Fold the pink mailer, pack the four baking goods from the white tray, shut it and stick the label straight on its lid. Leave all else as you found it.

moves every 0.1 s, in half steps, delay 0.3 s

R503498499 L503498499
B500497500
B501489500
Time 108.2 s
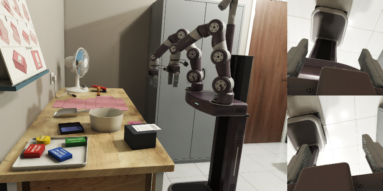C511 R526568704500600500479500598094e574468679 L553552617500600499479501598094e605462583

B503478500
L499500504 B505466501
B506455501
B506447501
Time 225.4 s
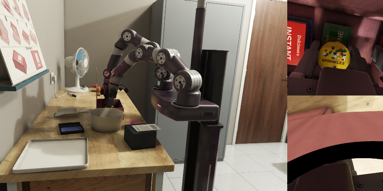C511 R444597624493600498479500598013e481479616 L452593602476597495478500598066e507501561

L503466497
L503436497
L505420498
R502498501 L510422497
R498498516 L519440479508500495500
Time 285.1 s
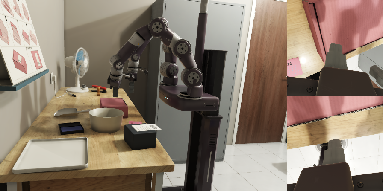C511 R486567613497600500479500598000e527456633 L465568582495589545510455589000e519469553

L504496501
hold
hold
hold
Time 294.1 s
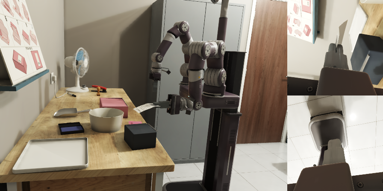C511 R524568639498600499480500598000e568456656 L518563519407500463500600499000e575494538

hold
hold
hold
hold
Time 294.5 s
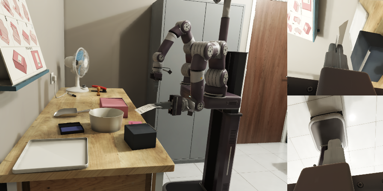C511 R526567637497600500479499598000e567456657 L520563516407499462499600500000e575494538

hold
R468496490500484506500 L481498544500502500500
R431492480499468513500 L457498591501504498500
R410492477499462515500 L445498616501506498500
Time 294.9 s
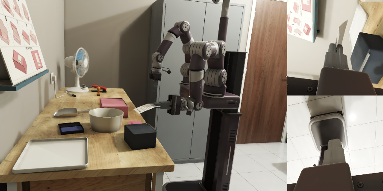C511 R526567637497600500479500598000e567456657 L520563517407499462500600500000e575494538

R411492475499460515500 L445498616499506497500
R414490474501460515500 L447496612499506497500
R414488472501460515500 L449496611501506498500
R414488472498460516500 L449496611501506498500
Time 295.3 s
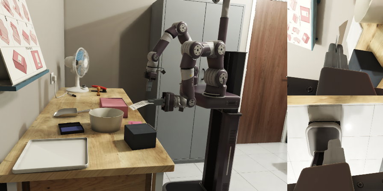C511 R510566632489599498456497590000e560459654 L510563537406501465501600500000e563493556

R413488471498460516500 L448498613501506496500
R413488471498460516500 L447498612501506496500
R414490472500460517500 L447498610
R414490472500460517500 L447496610501506498500
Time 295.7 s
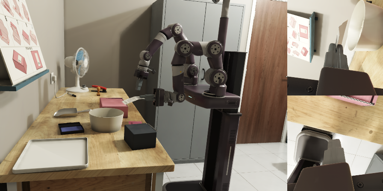C511 R492563626480598493433491574000e552463651 L499562560405503469503600501000e559492578

R415488470498460516500 L449496611501506496500
R415488470498460516500 L449498611501506496500
R415488470498460516500 L448498609501506498500
R415488470500460517500 L444506607501506498500
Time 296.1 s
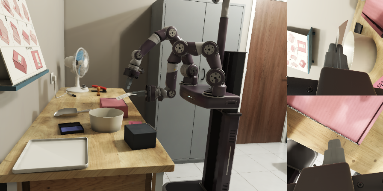C511 R476562621473596488418484555000e546467650 L489562581404504471504600501000e558492591

R416490468500462517500 L441516599501506498500
R421502472499468515500 L433538586
R430512476498474510500 L434552567
R457512484497484507500 L456540537
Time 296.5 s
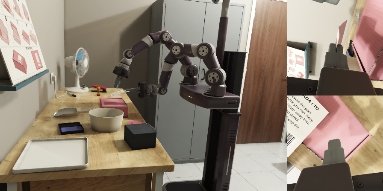C511 R458560615468593479408475530000e536475648 L478563604404506474506600502000e558495604

R484504492 L485514511
hold
L506496496500502500500
hold
